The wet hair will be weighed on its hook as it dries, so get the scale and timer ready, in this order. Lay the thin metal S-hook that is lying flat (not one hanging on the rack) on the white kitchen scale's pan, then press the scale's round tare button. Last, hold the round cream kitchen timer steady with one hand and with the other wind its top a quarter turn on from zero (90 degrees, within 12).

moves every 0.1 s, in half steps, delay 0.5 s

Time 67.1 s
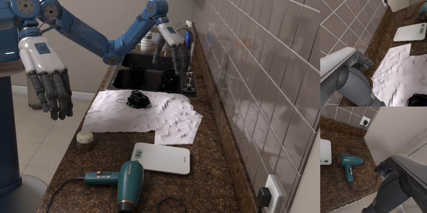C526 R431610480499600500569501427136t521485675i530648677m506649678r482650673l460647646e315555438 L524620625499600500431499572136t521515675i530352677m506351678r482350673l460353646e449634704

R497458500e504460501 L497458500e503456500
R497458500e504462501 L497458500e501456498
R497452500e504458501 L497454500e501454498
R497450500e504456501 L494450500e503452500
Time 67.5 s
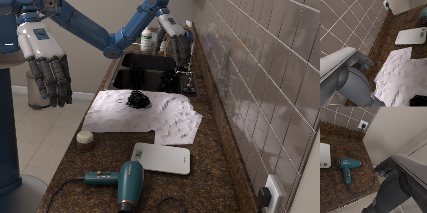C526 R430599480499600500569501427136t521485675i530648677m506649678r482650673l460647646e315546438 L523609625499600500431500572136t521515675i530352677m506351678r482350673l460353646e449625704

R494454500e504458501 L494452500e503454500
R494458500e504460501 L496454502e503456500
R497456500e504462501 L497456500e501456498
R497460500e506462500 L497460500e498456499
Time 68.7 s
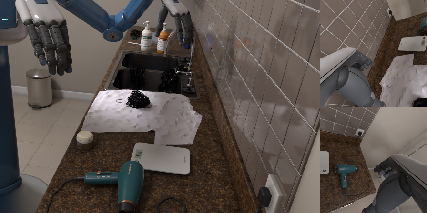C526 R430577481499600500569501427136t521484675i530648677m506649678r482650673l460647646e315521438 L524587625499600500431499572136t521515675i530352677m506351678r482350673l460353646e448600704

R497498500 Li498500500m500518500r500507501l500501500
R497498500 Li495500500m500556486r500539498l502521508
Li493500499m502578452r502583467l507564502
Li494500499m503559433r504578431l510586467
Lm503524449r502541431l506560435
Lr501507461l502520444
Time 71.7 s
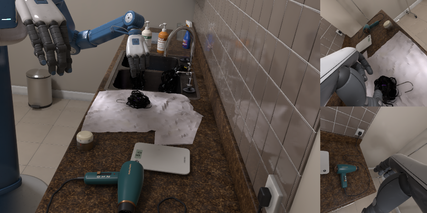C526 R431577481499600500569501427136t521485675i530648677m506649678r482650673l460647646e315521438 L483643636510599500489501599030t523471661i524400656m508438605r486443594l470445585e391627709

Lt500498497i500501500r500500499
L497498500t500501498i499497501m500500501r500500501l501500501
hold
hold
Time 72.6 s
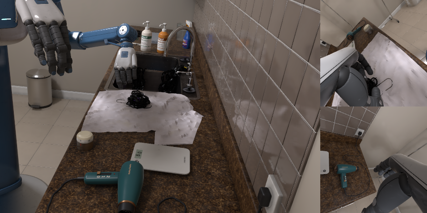C526 R431577481499600500569501427136t521485675i530648677m506649678r482650673l460647646e316521438 L472658639512599499507500600026t523466655i523401656m508438605r486443594l470444585e375626712

hold
L496510499
L495526496
L492548493500498500500
L492560491e480518477
L492562493
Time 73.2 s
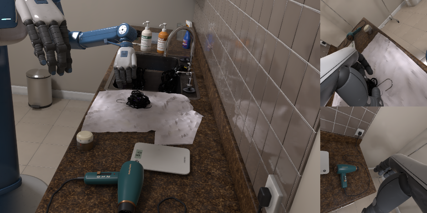C526 R431577480499600500569501427136t521485675i530648677m506649678r482650673l460647646e316521438 L472658639512599499507500600026t523467655i523401656m509438605r486443594l470444585e375625712

L494554492
L494542498
L496532499
L497524503
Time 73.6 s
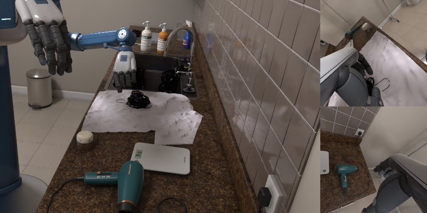C526 R431577481499600500569501427136t521485675i530648677m506649678r482650673l460647646e316521438 L471665638512599499506500600026t523467655i523401656m509438605r486443594l470444585e373626711

L497518500
L497510500
hold
L497502500
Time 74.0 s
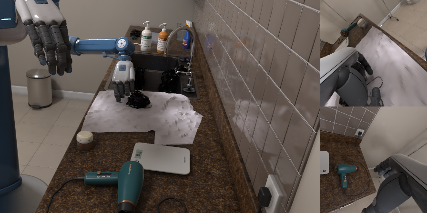C526 R431577480499600500569501427136t521485675i530648677m506649678r482650673l460647646e316521438 L471676637512599499506500600026t523467655i523401656m508438605r486443594l470444585e370629707

hold
Li500499501
Lt501494500i500502501
Lt501493500i500504501
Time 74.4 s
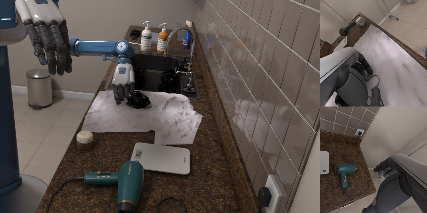C526 R431577481499600500569501427136t521485675i530648677m506649678r482650673l460647646e316521438 L471679637512599499506500600026t523467655i524401656m509438605r486443594l470444585e369629707

hold
Li500504500
Li500504500
Lt500499500i500504501
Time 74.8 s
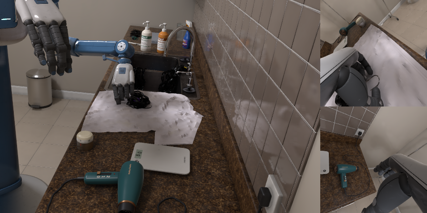C526 R431577481499600500569501427136t521485675i530648677m506649678r482650673l460647646e316521438 L471679637512599499506500600025t523466655i524401656m509438605r486443594l470444585e369629707

Lt500498500i500504501
Lt500497500i500504501
Lt500501500i500501500
Lt501498499i501503499m500500499r500500498l500500499
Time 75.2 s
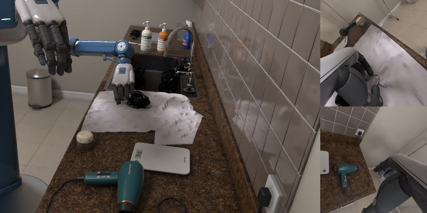C526 R431577480499600500569501427136t521485675i530648677m506649678r482650673l460647646e316521438 L471679637512599499506500600017t524460655i524405656m509438605r486443594l470444585e369629707

Lt501497498i501504498m500500496r500500496l500500496
Lt501496499i501505499m500500495r500500496
Lt500495499m500500495r500500496l501499496
Li500505499m500500496r500500496l501499496
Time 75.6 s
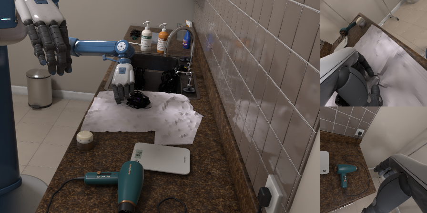C526 R431577480499600500569501427136t521485675i530648677m506649678r482650673l460647646e316521438 L471679636512599499506500600015t524459655i524408657m509438605r486443594l470444585e369629707

Lm500500496r500499496
Lm501500496r500499496l500499497
Lm501500496r500499496l500499497
Lm500500496r500499496l500499497
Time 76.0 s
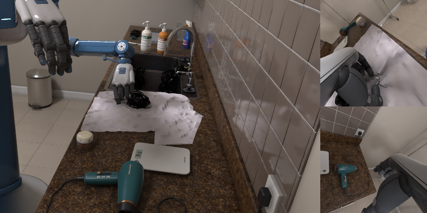C526 R431577480499600500569501427136t521485675i530648677m506649678r482650673l460647646e316521438 L471679636512599499506500600015t525460654i525408656m509438600r486443590l470444581e369629707

L496502502m500499496r500499497l500499497
L490496502r499498498
L483492504m500498498r499498498l500499498
L470492504
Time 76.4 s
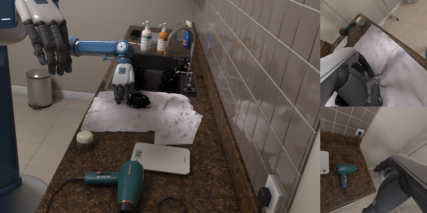C526 R431577480499600500569501427136t521485675i530648677m506649678r482650673l460647646e316521438 L471679637512599499506500600015t524459655i524408656m509438595r486442585l470442576e369629707

L458492503e461498496
L451494502t500496499m500500501r500499501l501501501e453496496
L451492502m500501503r500500502l501501502e456494499
L462476501m500501503r500500502l501501503
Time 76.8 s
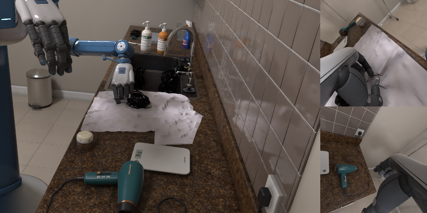C526 R431577480499600500569501427136t521485675i530648677m506649678r482650673l460647646e316521438 L470679637512599499506500600015t524459655i524408657m509437590r486441581l469441573e369629707

L472458502t500498499i500502500
L484450500t500502501i500499502m500501513r500503512l501503511
L492460501t500499501i500502502
L496478502499500502500t500496501i500504501
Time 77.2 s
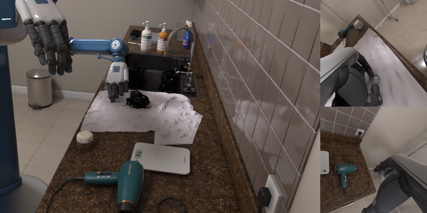C526 R431576481499600500569501427136t521485675i530648677m506649678r482650673l460647646e316521438 L462678637513599499506500600011t524456654i525412655m509436590r486440581l469441573e361628707

Lt500495500i500505500
Lt500495500i501505500
Li501505500
Lt500497500i501505500
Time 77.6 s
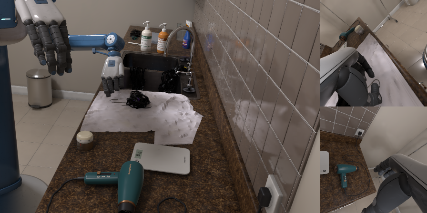C526 R431577480499600500569501427136t521485675i530648677m506649678r482650673l460647646e316521438 L457670637513599499506500600009t524455654i525413656m509439600r486443589l470444581e357626709

Lt500497500i500505500
Lt500496500i500505500
L500498500500498500500t500503500i499494499
L506496500500494503500t500507500i499489499
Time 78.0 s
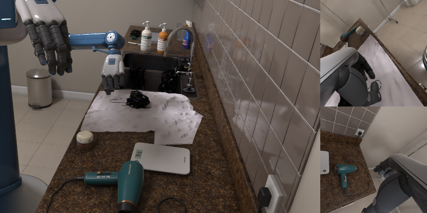C526 R431577481499600500569501427136t521485675i530648677m506649678r482650673l460647646e316521438 L457669638512599499506500600000t525450655i526419657m509438605r486443594l470445585e357625710

L511496499500490506500t500511500i498487500
L517496499501484508500t500511500i499488500
L521496497499480510500t499511501i498489500
L524496497499480510500t499510502i499491500
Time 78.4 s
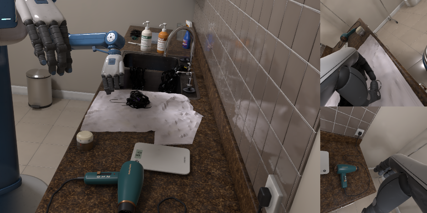C526 R431577481499600500569501427136t521485675i530648677m506649678r482650673l460647646e316521438 L457669638512599499506500600000t525446655i526424657m509438605r486443594l470445585e357625710

L523496498499482510500t499506501
L517496499501486508500t500502499
L508496499500490506500
L501498498
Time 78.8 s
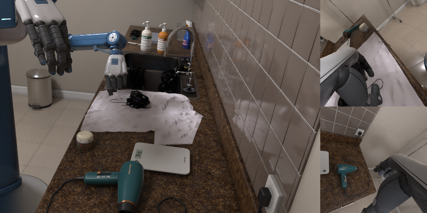C526 R431577481499600500569501427136t521485675i530648677m506649678r482650673l460647646e316521438 L460668637507600500497500600015t524459655i525408656m509438605r486443594l470445585e360626708

hold
hold
hold
L496516499
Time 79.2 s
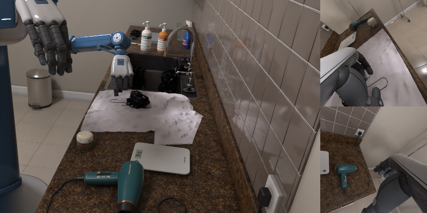C526 R431577481499600500569501427136t521485675i530648677m506649678r482650673l460647646e316521438 L464668637500600500485500599026t523466655i524401657m509438605r486443594l470445585e365629706

L495534496
L495546496e489512482
L497542497
L496536499
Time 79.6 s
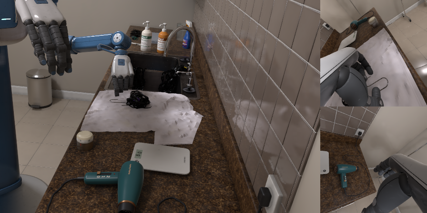C526 R431577481499600500569501427136t521484675i530648677m506649678r482650673l460647646e316521438 L464668637500600500484500599026t523466655i524401657m509438605r486443594l470445585e365629706

L496526499
L497514500
hold
hold
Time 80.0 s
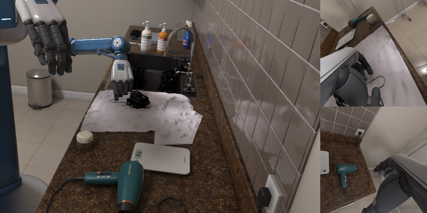C526 R431577481499600500569501427136t521485675i530648677m506649678r482650673l460647646e316521438 L464675636499600500484500599026t524466655i524401657m509438605r486443594l470445585e364630704

hold
Lt501495501i500502501
Lt501493501i500504501
hold
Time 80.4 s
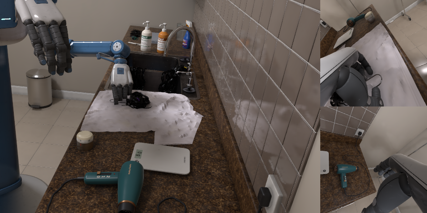C526 R430576480499600500569501427136t521485675i530648677m506649678r482650673l460647646e316521438 L464679636500600500484500599025t524466654i524401656m509438605r486443594l470445585e362631703

Lt500498500i500504501
Li500504501
Lt500499500i500504501
Lt500498501i500504501
Lt500501500i500500501
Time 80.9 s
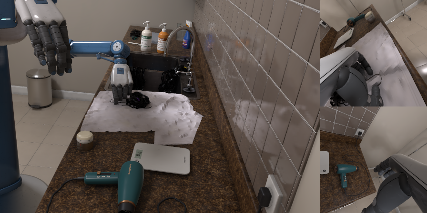C526 R431577480499600500569501427136t521485675i530648677m506649678r482650673l460647646e316521438 L464679636500600500484500599018t524461654i524404656m509438605r486443594l470445585e362631703

Lt500498499i500502499m500500499r500500498l500500498
Lt500497499i500503499m500501495r500500496l501500496
Lr500500496
Lm500500495r500500496l501499496
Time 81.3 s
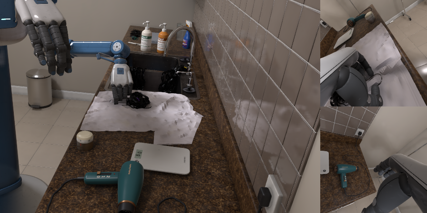C526 R431577480499600500569501427136t521485675i530648677m506649678r482650673l460647646e316521438 L464679636500600499484501599015t524460654i524408656m509438605r486443594l470445585e362631703

Li500504500m500500496r500500496l501499496
Lt501496500m500500496r500499496
Lt501496499i501505499m500500496r500499496l500499497
Li500504499m500500496r500499496l500499497
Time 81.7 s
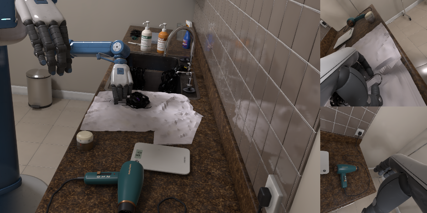C526 R431577480499600500569501427136t521485675i530648677m506649678r482650673l460647646e316521438 L464680636500600500484500599015t524459654i525408655m509439602r486443591l470445582e362631703

L497504503i501505499m500499496l500499497
L497496503m500499497r499499497l500499497
L495490503
L486488501i500504499m500499498r500498498l500499499
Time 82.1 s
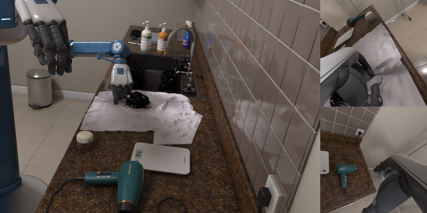C526 R431577480499600500569501427136t521485675i530648677m506649678r482650673l460647646e316521438 L464680636500600500484500599014t524459654i525409655m509439596r486443586l470444578e362631703

L479486497t500496499m500499500r500498500l500500501
L471482496m500500502r500499502
L473476495
L480466499m500500502r500500502l501501502e494498500
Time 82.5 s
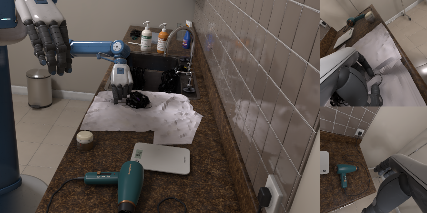C526 R431577480499600500569501427136t521485675i530648677m506649678r482650673l460647646e316521438 L464679636500600500484500599015t525459654i525409656m509438591r486442581l469442574e362631703

L489456498
L493456499
L496462499
L496478502
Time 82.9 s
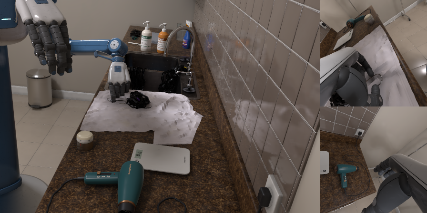C526 R431577481499600500569501427136t521485675i530648677m506649678r482650673l460647646e316521438 L460676635500600500484500599015t525459654i525409656m509437592r486440582l469442574e359630704

hold
hold
hold
hold
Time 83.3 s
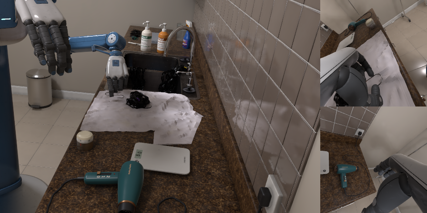C526 R431577480499600500569501427136t521485675i530648677m506649678r482650673l460647646e316521438 L458669635500600500484500599015t525459654i525409656m509437593r486440584l469443576e358629705

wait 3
L504484490
L510468477500498500500
L520448456500494500500
L528440437500490500500e569528472
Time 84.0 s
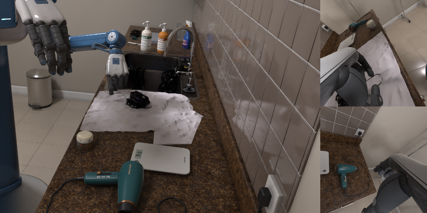C526 R431577481499600500569501427136t521485675i530648677m506649678r482650673l460647646e316521438 L458667635500600500484500599015t525459654i525409656m509437593r486440584l469443576e359629705

L537442418498488499500e585534457
L544454406498488499500e593538445
L548472399501486498500e592536437
L548486396500486497500e584534427
L548494396498486499500e575532422
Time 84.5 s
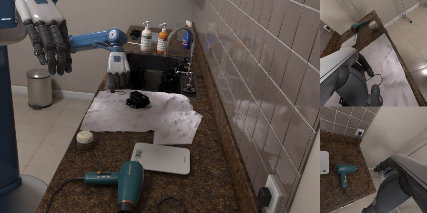C526 R431576481499600500569501427136t521485675i530648677m506649678r482650673l460647646e316521438 L460662631500600500482500598015t525459654i525409656m509437593r486440584l469443576e365630705

L548496396497484497500e571530418
L549496394497484497500e566526412
L548496393497484497500e561522408
L548496393498486496500e558516405
